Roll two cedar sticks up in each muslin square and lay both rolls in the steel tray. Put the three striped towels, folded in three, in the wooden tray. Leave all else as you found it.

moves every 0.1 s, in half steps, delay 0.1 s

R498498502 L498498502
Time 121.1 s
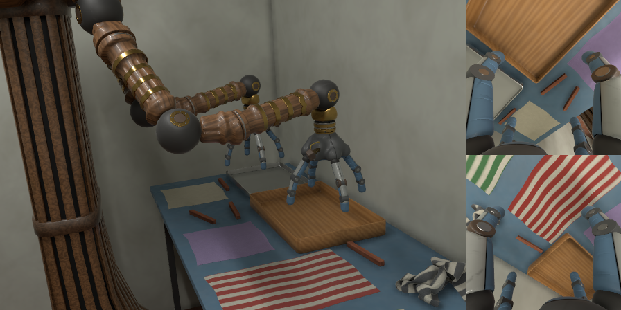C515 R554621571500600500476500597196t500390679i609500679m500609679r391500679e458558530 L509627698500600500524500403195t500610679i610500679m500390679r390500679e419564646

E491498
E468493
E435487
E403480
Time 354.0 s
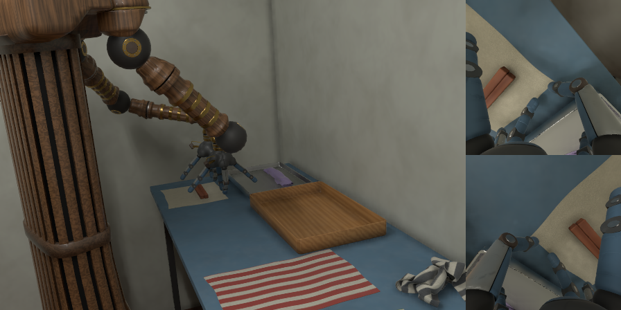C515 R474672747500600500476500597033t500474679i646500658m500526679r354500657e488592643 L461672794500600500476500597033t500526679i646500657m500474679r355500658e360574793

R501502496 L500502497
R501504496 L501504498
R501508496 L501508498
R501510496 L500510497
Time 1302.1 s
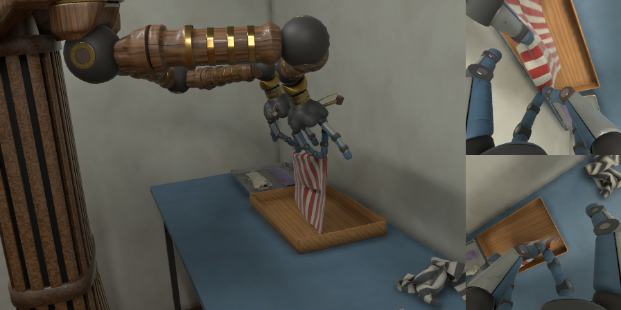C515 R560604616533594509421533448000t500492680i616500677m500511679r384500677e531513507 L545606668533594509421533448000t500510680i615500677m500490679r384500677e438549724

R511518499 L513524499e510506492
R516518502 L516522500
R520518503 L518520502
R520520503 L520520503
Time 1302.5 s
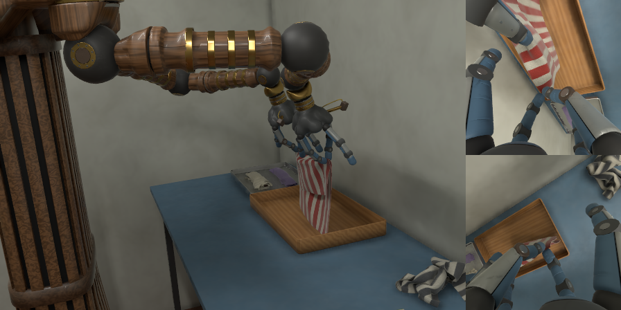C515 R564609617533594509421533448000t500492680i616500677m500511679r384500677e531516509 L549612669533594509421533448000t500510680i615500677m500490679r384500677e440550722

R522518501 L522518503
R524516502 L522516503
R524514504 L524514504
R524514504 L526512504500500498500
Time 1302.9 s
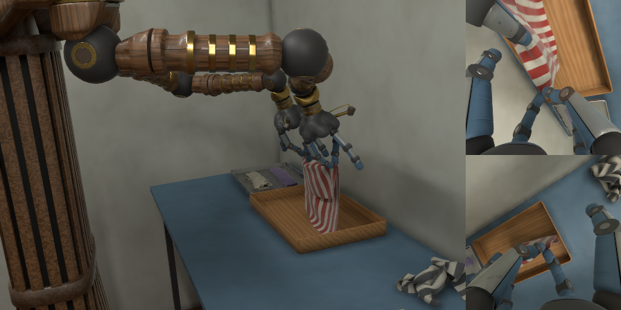C515 R570613618533594509421533448000t500492680i616500677m500511679r384500677e531519511 L554616670533594509421532448000t500510680i615500677m500490679r384500677e443552720

R523512506 L526510504e519500488
R525510506500500498500 L526508504e521496489
R528508505 L525506506500500498500e519498488
R528508505 L525508506501500496500e520502486
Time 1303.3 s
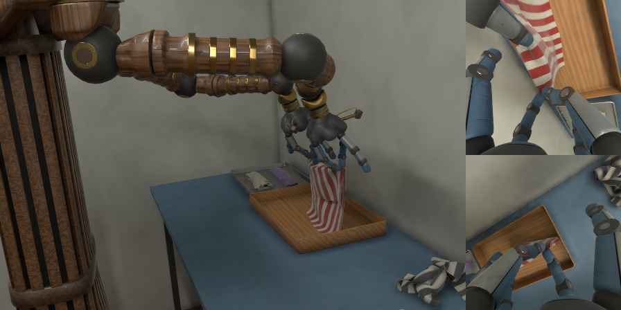C515 R576616620533594509421533448000t500492680i616500677m500511679r384500677e531521514 L561619672533594509421533448000t500510680i615500677m500490679r384500677e446551718

R526508504 L526508504e522502485
R524510504501500496500 L526508504e522502485
R526510504 L525510506e520502484
R524514504 L526512504
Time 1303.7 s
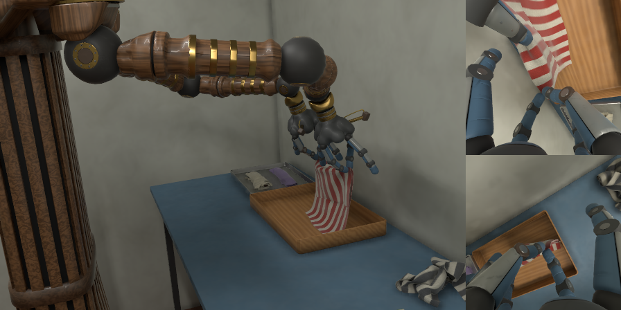C515 R582619621534594509421534448000t500492680i616500677m500511679r384500677e530523518 L567622674534594509421534448000t500510680i615500677m500490679r384500677e450552715

R521516505502500499500 L524514504501500496500
R519518505 L521518505
R522516503501500496500e497512522 L520518503
R520518503 L518518502
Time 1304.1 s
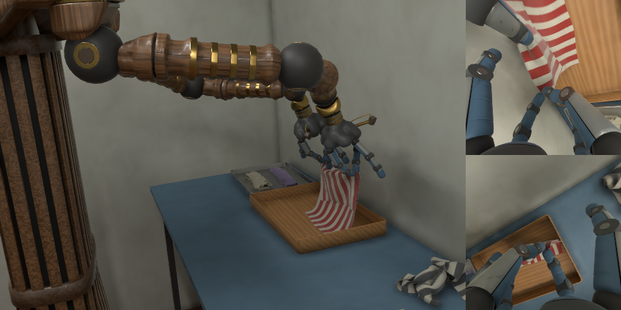C515 R588623623535593510422535448000t500492680i616500677m500511679r384500677e530526521 L573626675535593510422535448000t500510680i615500677m500490679r384500677e453553713

R518520502 L517520504503500497500
R517522504 L520520503
R519520505503500497500 L520520501
R520518503 L519518505500500498500e519502482
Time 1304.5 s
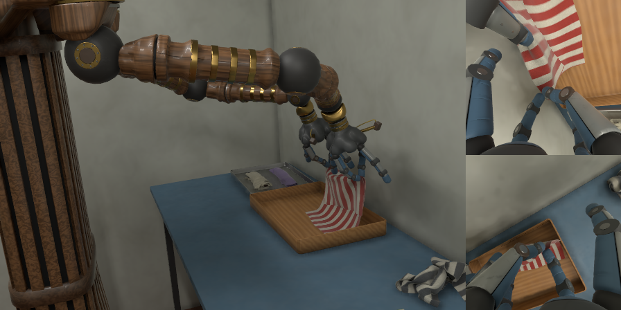C515 R593628624536593510422536449000t500492680i616500677m500511679r384500677e529529525 L578631677536593510422536449000t500510680i615500677m500490679r384500677e456555709

R518520502 L519518505501500496500e518502484
R517520504500500498500 L520518503
R520520503501500496500 L518520502
R520518503 L519518505500500498500
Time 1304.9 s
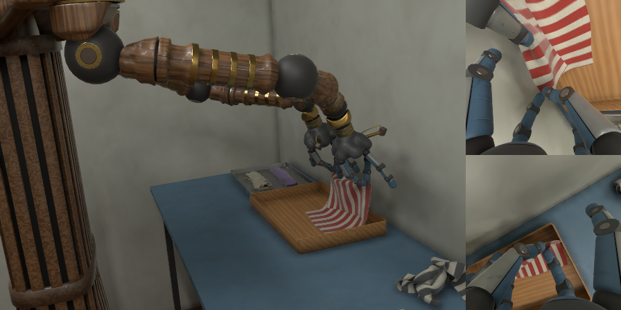C515 R598633626537592511423537449000t500492680i616500677m500511679r384500677e528533529 L583636678537592511423537449000t500510680i615500677m500490679r384500677e458556706

R518520502 L520518503501500496500
R518520502501500496500 L520518503
R520518503 L517520504
R514514503 L512516501500500498500
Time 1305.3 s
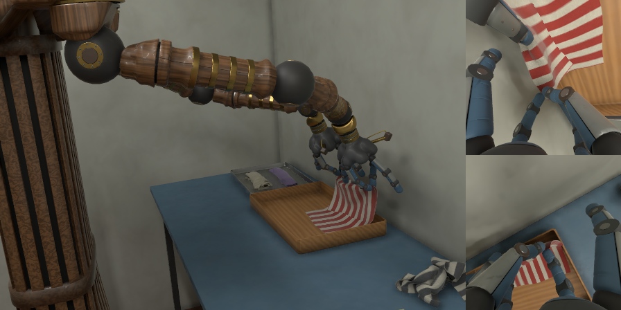C515 R603638627538592511423538449000t500492680i616500677m500511679r384500677e526537533 L588641680538592511423538449000t500510680i615500677m500490679r384500677e461558703

R508510500 L508510500
R502504499
hold
L499496498
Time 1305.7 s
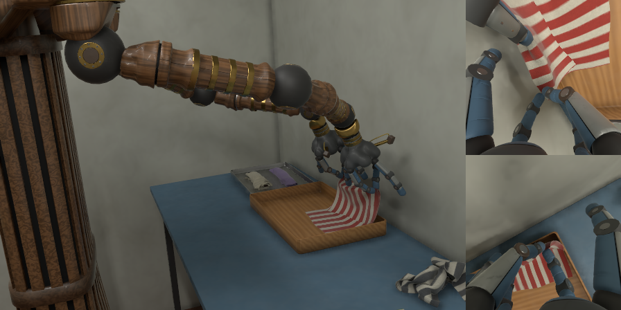C515 R604640628538592511423538449000t500492680i616500677m500511679r384500677e525538535 L589643680539591511423539449000t500510680i615500677m500490679r384500677e462558701

hold
hold
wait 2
L497496495
hold
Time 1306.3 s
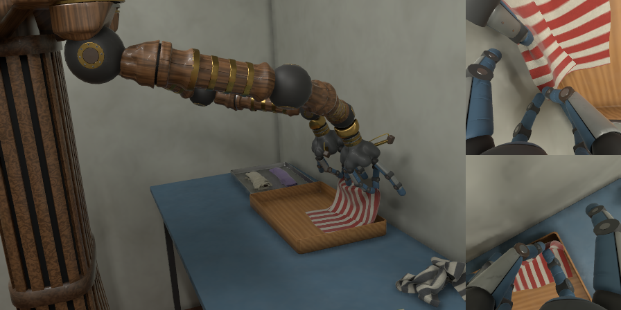C515 R604640628539592511423539449000t500492680i616500677m500511679r384500677e525538535 L589643680539591511423539449000t500510680i615500677m500490679r384500677e462558701

hold
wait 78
R499494498 L499494498
R500490500 L500488500
R500486500 L502484500
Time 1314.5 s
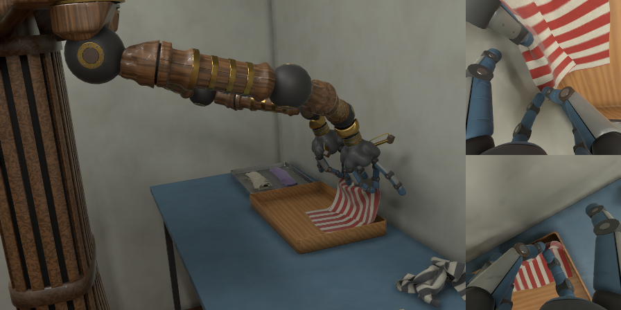C515 R604639628539592511423539449000t500492680i616500677m500511679r384500677e526538535 L589642680539591511423539449000t500510680i615500677m500490679r384500677e462558702

R500482500 L502482500e511484497
R501482502 L501480502
R501482502 L501478502
R502484500 L501480502
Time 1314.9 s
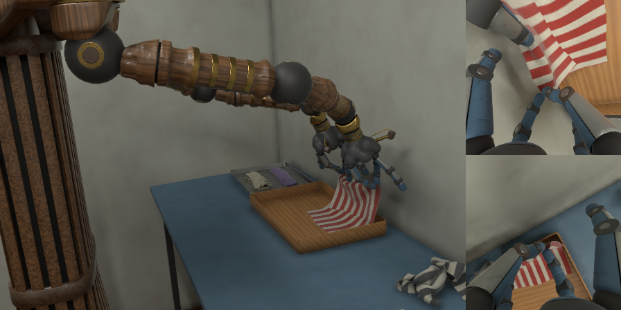C515 R605636629539592511423539449000t500492680i616500677m500511679r384500677e526536536 L590638681539591511423539449000t500510680i615500677m500490679r384500677e463555703

R502484500e498492518 L501480502
R500492500 L502486500
R500498500500500498500 L500492500500500498500
R498508500 L498500500
